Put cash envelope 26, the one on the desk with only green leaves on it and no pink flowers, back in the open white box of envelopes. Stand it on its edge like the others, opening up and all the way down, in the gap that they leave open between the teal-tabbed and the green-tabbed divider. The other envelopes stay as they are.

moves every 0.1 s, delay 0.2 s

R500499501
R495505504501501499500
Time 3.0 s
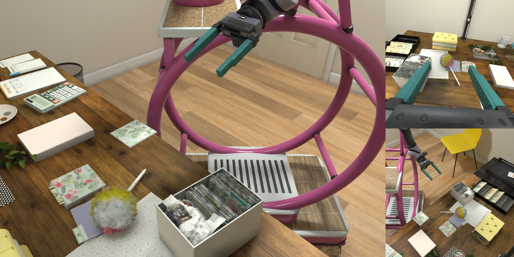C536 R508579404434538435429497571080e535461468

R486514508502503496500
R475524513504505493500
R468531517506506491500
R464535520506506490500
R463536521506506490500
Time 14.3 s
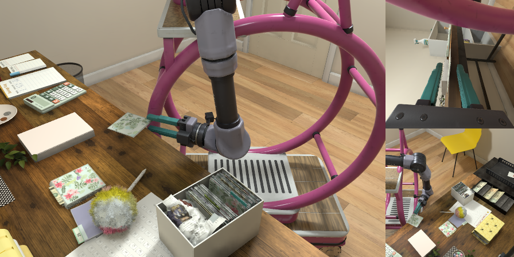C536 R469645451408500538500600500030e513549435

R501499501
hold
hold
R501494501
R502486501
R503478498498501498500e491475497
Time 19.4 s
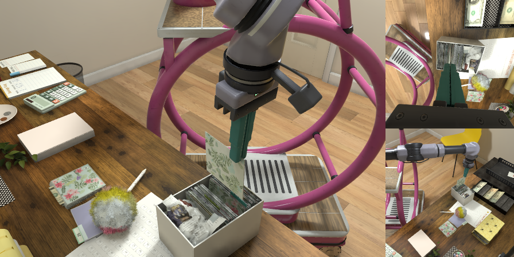C536 R521592349498599511421506439000e499519436

R500522500
R500526500
R500528500499500501500
R500528501
R500527501
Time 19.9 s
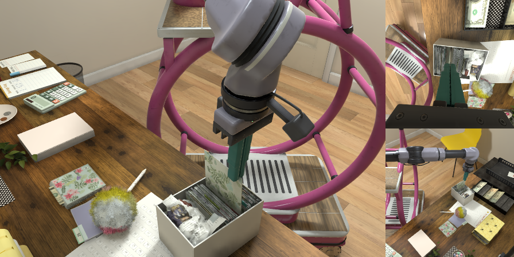C536 R521605349498599511421505439000e500526435

R500524501500500500500
R501520501
R501516500
R501512500
R501510501
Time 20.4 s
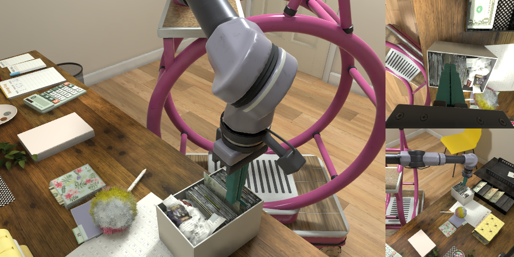C536 R521617349497599511421505439000e501533434

R500507501
hold
R501500501
hold
hold
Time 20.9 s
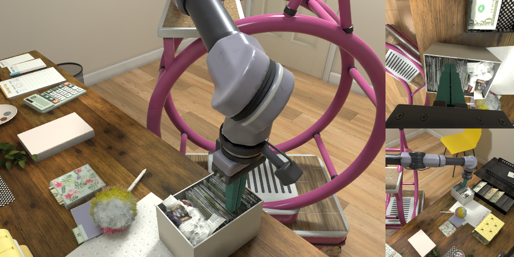C536 R521620349497599511421505439000e502536434

R500500501500500500514
hold
hold
hold
hold
R500500501
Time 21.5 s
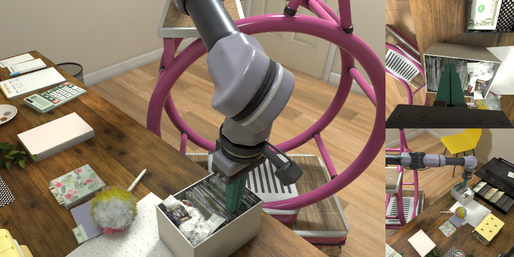C536 R521620349497599511421505439014e502536434

R500498501500500500504
R501492501
R501484501500500500520
R501471500e497486500
R501461499500500500527e499482501
